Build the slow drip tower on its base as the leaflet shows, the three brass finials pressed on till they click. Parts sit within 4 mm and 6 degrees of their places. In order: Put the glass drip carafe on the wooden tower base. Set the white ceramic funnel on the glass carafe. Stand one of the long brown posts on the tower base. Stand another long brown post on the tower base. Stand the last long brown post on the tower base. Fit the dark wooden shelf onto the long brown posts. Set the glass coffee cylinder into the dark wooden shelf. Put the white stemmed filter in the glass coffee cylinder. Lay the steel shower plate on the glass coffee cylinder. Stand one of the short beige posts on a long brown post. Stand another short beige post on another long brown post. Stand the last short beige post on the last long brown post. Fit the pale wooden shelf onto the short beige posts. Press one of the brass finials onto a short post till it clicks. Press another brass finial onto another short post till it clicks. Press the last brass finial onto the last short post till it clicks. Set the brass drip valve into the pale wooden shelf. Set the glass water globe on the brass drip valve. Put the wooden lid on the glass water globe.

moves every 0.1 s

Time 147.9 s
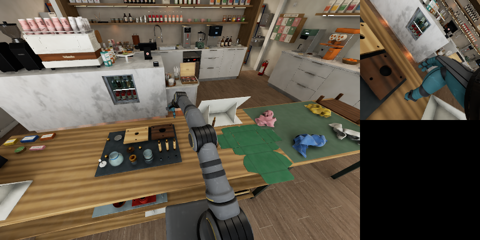C541 R486631419498600502462497593072t512497604i520582606m505581605e518582319 E491541

B517559507
B515553506
B512545505
B510535504
B507524503
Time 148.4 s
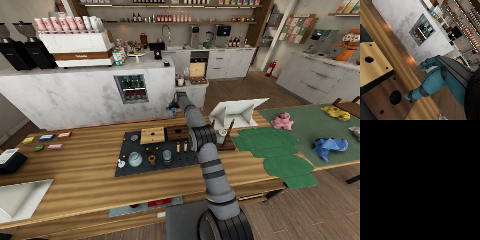C541 R487631419498600502463497593072t512497604i520582606m505581605e519581319 E491541

B503512502
hold
hold
hold
hold
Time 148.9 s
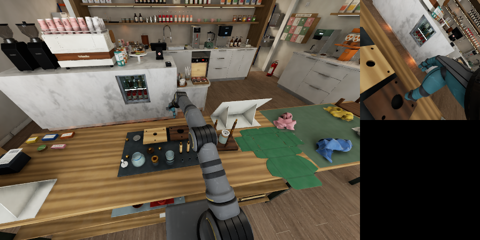C541 R486631419498600502463497593072t512497604i520582606m505581605e518582319 E491541

R504499498500501500500
R509501495500502500500
R514512492500504500500
R518527490499505500500
R521543489499507499500
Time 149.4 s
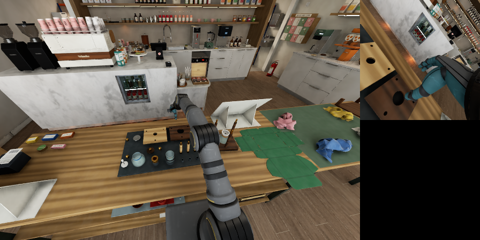C541 R490635417498600502466497594072t512497604i520582606m505581605e519578317 E491541

R523553488499508499500
R523560487499509499500
R522562487499510499500
R521561487499510499500
R519558488499509499500
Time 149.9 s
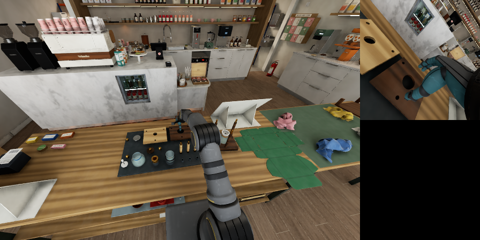C541 R499659412499600501478499598072t512497604i520582606m505581605e519578317 E491541

R515549491499507499500
R512540493500506499500
R507528496
R505520497
R503511499500501500500
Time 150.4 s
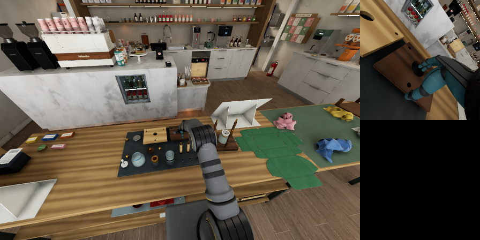C541 R503675409500600500486500599072t512497604i520582606m505581605e518583320 E491541

hold
hold
hold
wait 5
R500505500
R500511499
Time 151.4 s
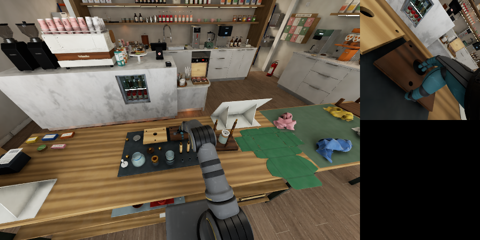C541 R503677409500600500486500599072t512497604i520582606m505581605e518584320 E491541

R500516499
R501516499
R501511500
hold
hold
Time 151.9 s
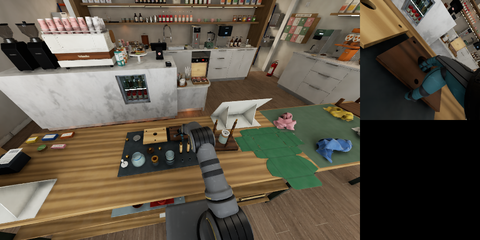C541 R503682409500600500486500599072t512497604i520582606m505581605e518587322 E491541

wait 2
Rt500507500i500496500m500495500
hold
Rt500506500i500496500m500495500
Rt500506500i500496500m500495500
Rt500506500i500496500m500495500
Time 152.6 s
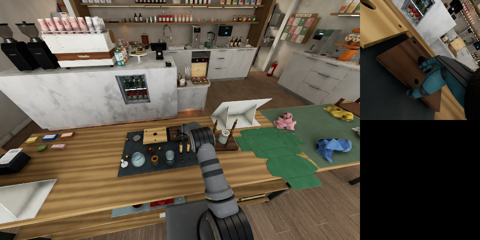C541 R503682409500600500486500599059t512505604i520576606m505575605e518587322 E491541

Rt500506500i500496500m500495500
Rt501500500i500496500m500495500
Ri500496500m500501500
Ri500496500m500501500
Rt500504501i500500499m500498500
Rt500511500i500497500m500494499
Rt500518499i500494500m500492499
Rt501518498i499492500m500492499
Rt501518498i499492500m500491499
hold
Rt501517498
R500498500
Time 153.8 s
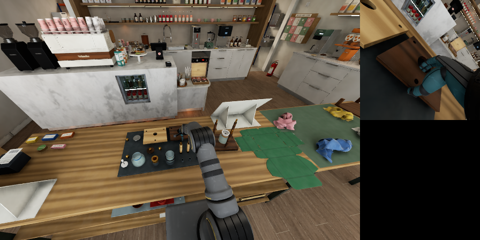C541 R503682409500600500486500599051t513508605i520572605m505571605e518587322 E491541

R500490500
R501480500
R503464500500501500500
R506452499
R511441497500502500500
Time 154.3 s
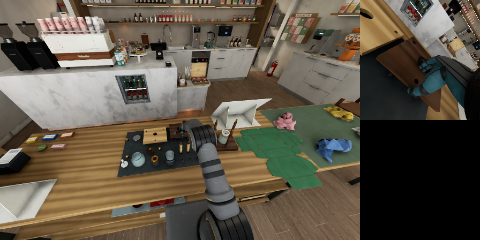C541 R504673409500600500487500599051t513509605i520572606m505572606e518581319 E491541

R517435495
R526435493500502500500
R534438491500502500500
R542444489500503500500
R548449487
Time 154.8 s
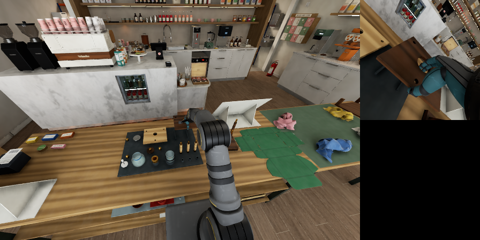C541 R515647406500600500490500599051t513509605i520572606m506572606e524567309 E491541

R555456486499502500500
R560463485499502500500
R564471484500503500500
R565477483
R567483482500502500500
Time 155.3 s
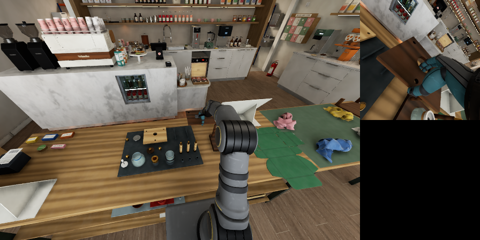C541 R538633399500600500493500600051t513509605i520572606m505572606e535559300 E491541

R568487482500502500500
R568493481500502500500
R568496481500503500500
R567500482
R564503483500502500500
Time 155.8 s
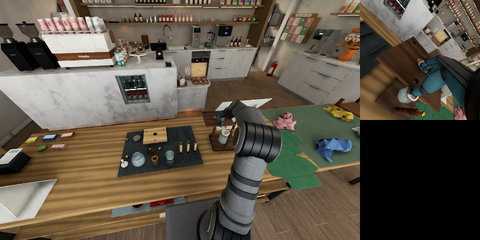C541 R566630391500600500497500600051t513509605i520572606m505572606e544557295 E491541

R554506486
R543507488500501500500
R530506492
R520506495
R510504497501501499500
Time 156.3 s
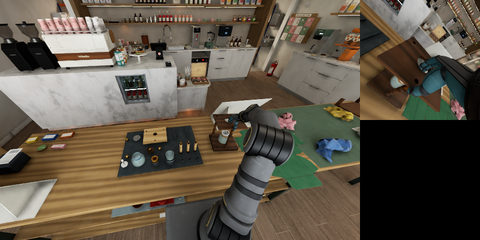C541 R583633385500600499498501600051t513509605i520572606m505572606e551560295 E491541

R504502499
hold
R500499500500500500500
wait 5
R499499501
hold
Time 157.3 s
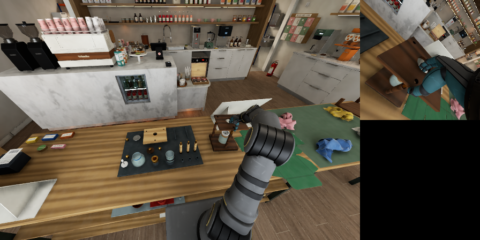C541 R585633385500600500498500600051t513509605i520572606m505572606e552560295 E491541

hold
hold
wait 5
R500500499501500500500
R501502498502500500500
R501504498503499500500
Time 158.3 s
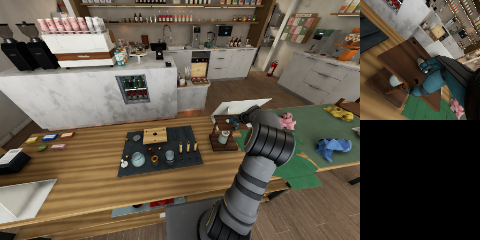C541 R585634385500600501498499600051t513509605i520572606m505572606e552559295 E491541

R501505498
R500506499502499501500
R501506499
R500507500
R500506500
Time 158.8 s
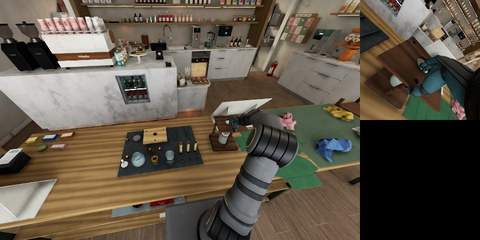C541 R585637385499600503497497600051t513509605i520572606m505572606e553560294 E491541

R500506500
R500506500
R500506500
R500506500
R500506500
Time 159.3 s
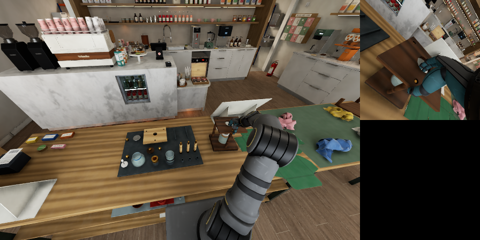C541 R585640385499600503497497600051t513509605i520572606m505572606e554561295 E491541

R500506500
R500506501
R500506501
R500506501
R500506500
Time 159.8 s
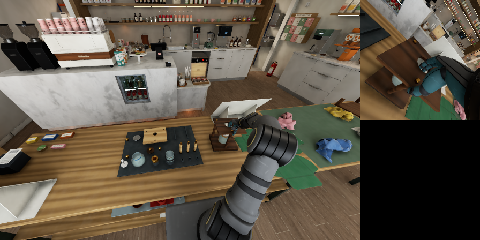C541 R585643385499600503497497600051t513509605i520572606m505572606e555561296 E491541

R500506500
R499506500
R499505500
R500503500
hold
hold
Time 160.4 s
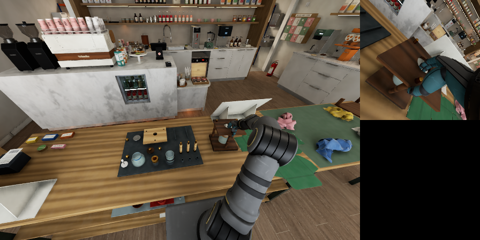C541 R585645385499600503497497600051t513509605i520572606m505572606e556562296 E491541

R500501500t500512499i500493500m499493499
Rt500504500i500498500m500497500
Rt500499500i500501500m500501500
Rt500499500
Rt500499500i500502500m500502500
Rt500498500i500503500m500502500
Rt500493500i500506500m500506500
Rt500493500i500506500m500506500
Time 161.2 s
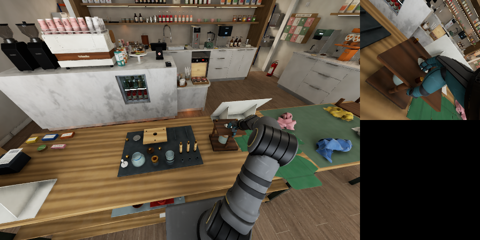C541 R585645385499600503497497600059t513504605i520577606m505576606e556562296 E491541

Ri500503500
hold
hold
hold
R500491500t500499500i500501500
R498482500500499500500
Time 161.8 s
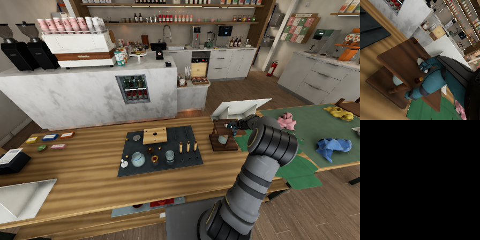C541 R585644385499600503497497600069t513499605i520580606m505580606e556562296 E491541

R490475498500496499500t500499500
R478475495500492499500
R462481490499487500500
R449489486499483500500
R440497484499480500500
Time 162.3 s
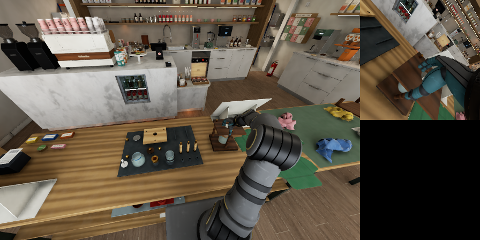C541 R572636382500600502482498598070t513498605i520581606m505580606e551557291 E491541

R437503483499478500500
R436508482499477500500
R437510483499477500500
R438512483500477500500
R440514483499477500500
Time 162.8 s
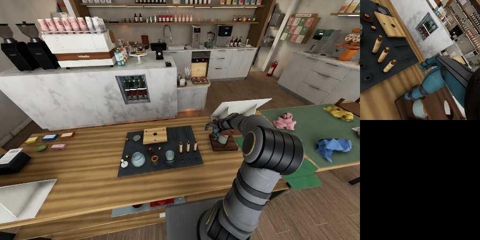C541 R545639375500600502451498587070t513498605i520581606m505580606e546554287 E491541

R441515484499477500500
R441516484499477500500
R441516484499476500500
R441517484500476500500
R441518484500476500500
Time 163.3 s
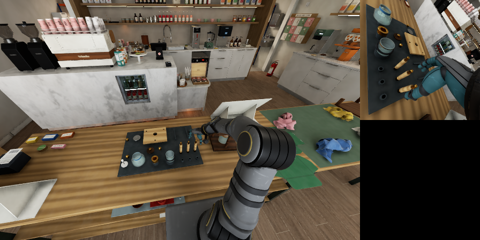C541 R520646369500600501425499566070t513498605i520581606m505580606e543554289 E491541

R441520484499477500500
R440521483499477500500e491508519
R439522483499478500500
R441522484500479500500
R446522485500481500500
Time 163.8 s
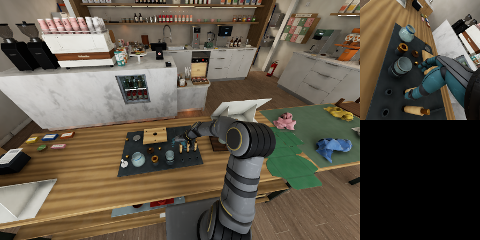C541 R496655362501600500408501539070t513498605i520581606m505580606e540558297 E491541

R455520488500484500500
R465518490500488500500
R476514493500492500500
R485511496500495501500
R493507498
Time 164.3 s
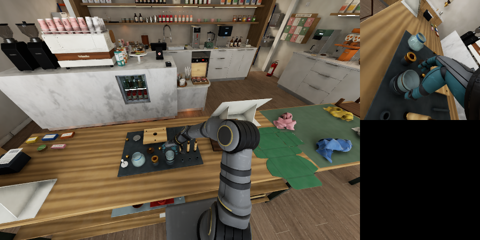C541 R483662359501600500403500525070t513498605i520581606m505580606e538562304 E491541

hold
hold
hold
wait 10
R501506500
R501513500
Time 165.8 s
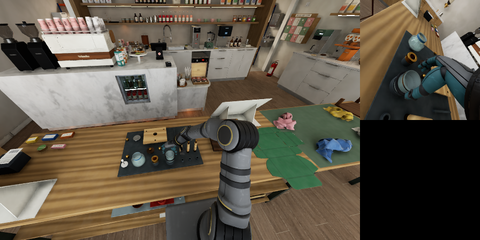C541 R483663359500600500403500525070t513498605i520581606m505580606e538563305 E491541

R501517500
R501517500
R501511500
R501506500
hold
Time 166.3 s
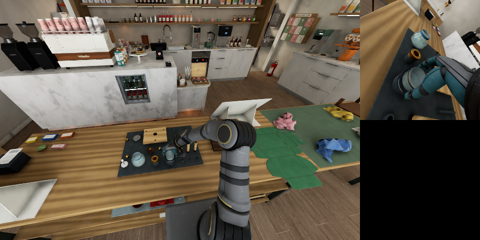C541 R483669359500600500403500525070t513498605i520581606m505580606e539566309 E491541

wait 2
Rt500502500i500498500m500498500
Rt500505500i500496500m500496500
hold
Rt500504500i500496500m500496500
Rt500504500i500496500m500495500
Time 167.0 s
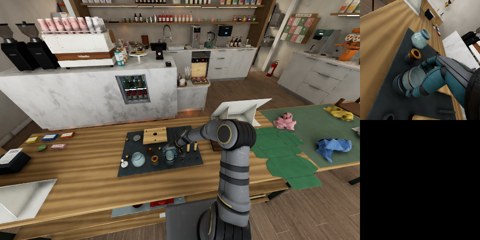C541 R483669359500600500403500525060t513503605i520576606m505575606e539567309 E491541

Rt500504500i500496500
Rt500504500i500496500m500495500
Rt500504500i500496500m500495500
Rt500504500i500496500m500495500
Rt500499500i500496500m500500499
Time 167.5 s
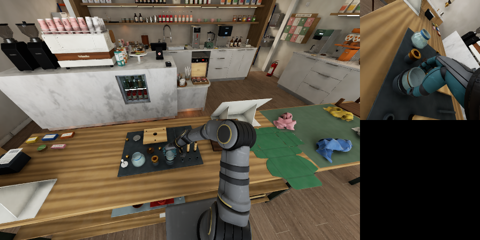C541 R483669359500600500403500525051t513507605i520570606m505570606e539567309 E491541

Rt500503500i500499500m500498499
Rt500512500i500497500m500494499
Rt501520498i499493499m500491498
Rt501520497i499492499m500490498
Rt501520497i499491499m500489498
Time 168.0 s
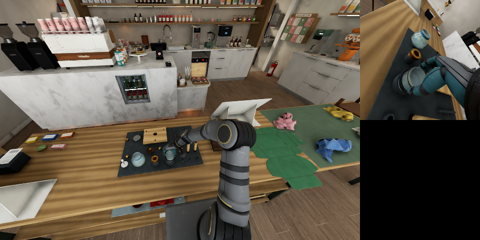C541 R483669359500600500403500525048t513509605i520570605m505569605e539567309 E491541

Ri499490499
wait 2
R500490500
R500480500
R502465501500501500500
R505453502500503500500
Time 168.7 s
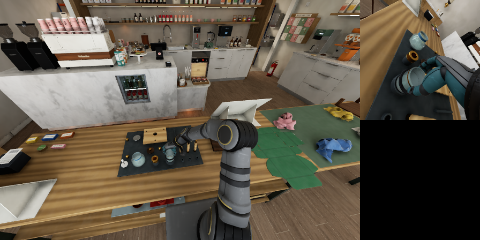C541 R483664359500600500403500525048t513509605i520570605m505569605e538564306 E491541

R514445506500506500500
R524442510499508500500
R535445515499510500500
R544450519499511500500
R550456521500512500500
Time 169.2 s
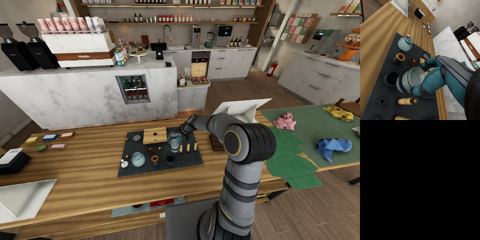C541 R493641363500600500407500536048t513509605i520570605m505569605e537554292 E491541

R554462523500513500500
R557466524500513500500
R559470525500514500500
R560474526500514500500
R561477526500514499500
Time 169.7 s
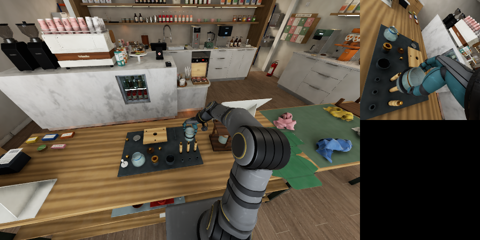C541 R516627372500600500415500553048t513509605i520570605m505569605e540553288 E491541

R562480527500514499500
R563482527500514500500
R564484527500514500500
R564486527500513500500
R564489527500513499500
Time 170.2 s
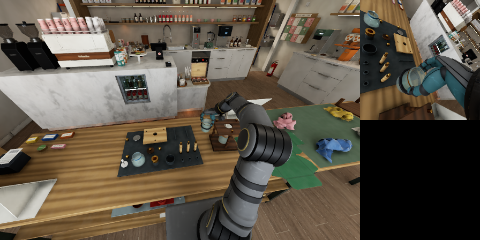C541 R543620383500600500427500569048t513509605i520570605m505569605e546557293 E491541

R564492527500513500500
R564495527500513500500
R564499527500513500500
R562503526500512499500
R558508524501511499500
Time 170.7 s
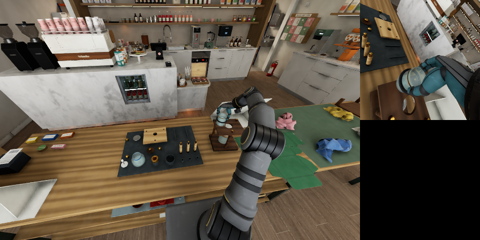C541 R569618394500600499441501581048t513509605i520570605m505569605e556568303 E491541

R547513520501509499500
R535517515501507500500
R521517509
R512514505501503500500
R505508502
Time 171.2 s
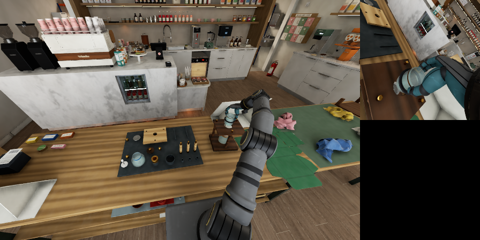C541 R584624399500600499449500586048t513509605i520570605m505569605e562579310 E491541

hold
hold
hold
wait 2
Rt499519497
hold
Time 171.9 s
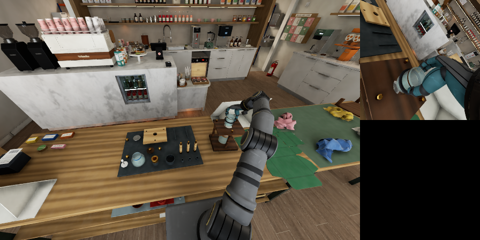C541 R584625399500600500449500586048t512509605i520570605m505569605e562579310 E491541

R499500500
hold
hold
hold
R500499500t502520497
hold
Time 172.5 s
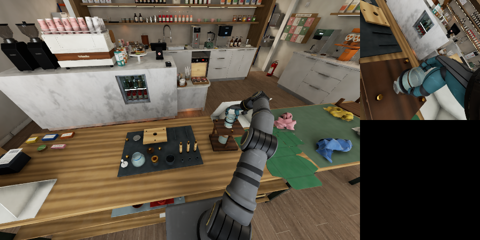C541 R584625399500600500449500586048t512509604i520569605m505569605e562579310 E491541

hold
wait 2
R500500500499500499500
R500502499
R501504499
R501505499499500499500
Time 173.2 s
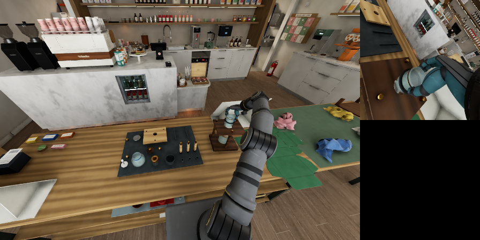C541 R584626399501600499449501586048t512509604i520570605m505569605e562579310 E491541

R501506499
R500507499
R500507500
R500506500
R500506500
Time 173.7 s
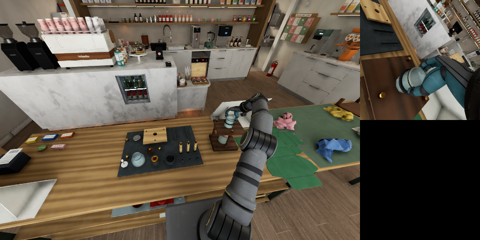C541 R584629399501600498449502586048t512509604i520570605m505569605e562579310 E491541

R500506500
R500506500
R500506500
R500506500
R500506500t503519497
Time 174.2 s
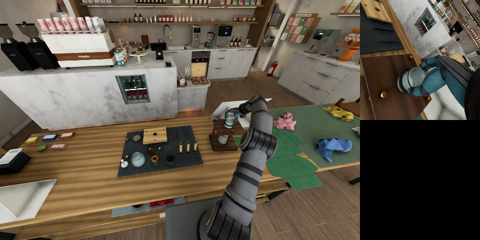C541 R584632399501600498449502586048t512509604i520570605m505569605e562580310 E491541

R500506500
R500506500
R499506500
R499506500
R500506500
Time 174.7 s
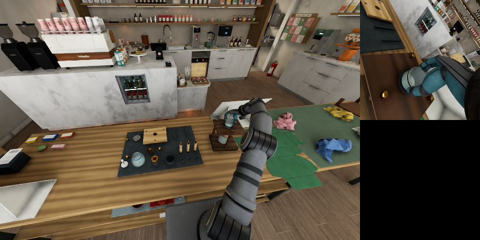C541 R584635399501600498449502586048t514508604i520570605m505569605e562580310 E491541

R500506500t500520497
R500505500
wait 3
Rt500510500i500495500m500495500
Rt501500500i500499500m500499500
Rt500499500i500501500m500501500
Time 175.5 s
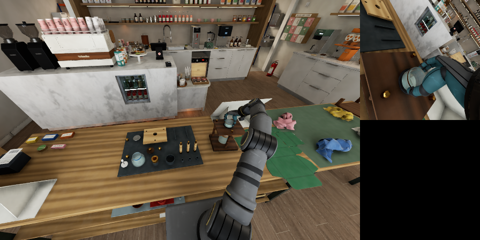C541 R584637399501600499449502586051t514507605i520570605m505570605e563580310 E491541

Rt500499500i500502500m500502500
Rt500499500i500503500m500502500
Rt500498500i500503500m500503500
R500500500t500493500i500507500m500508500
Rt499494500m500507500
Rt499496500
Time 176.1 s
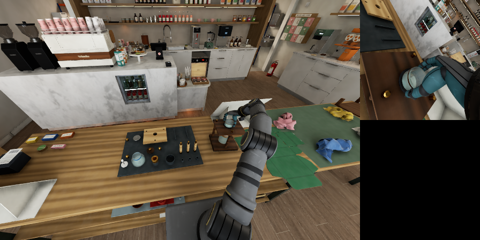C541 R584637399501600498449502586066t513500605i520578605m505578605e563580310 E491541

Rt499499500i500501500
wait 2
R500493500
R500487500
R500481500
R500480500
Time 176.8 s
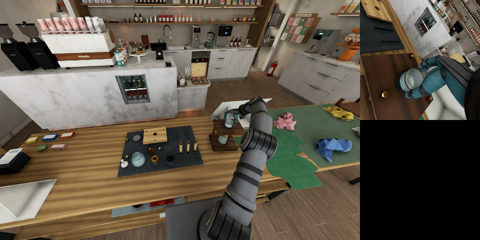C541 R584633399501600498449502586067t513500605i520579605m505579605e562580310 E491541

R500486500
R500492500
hold
hold
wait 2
Rt500499500i499502500m500495499
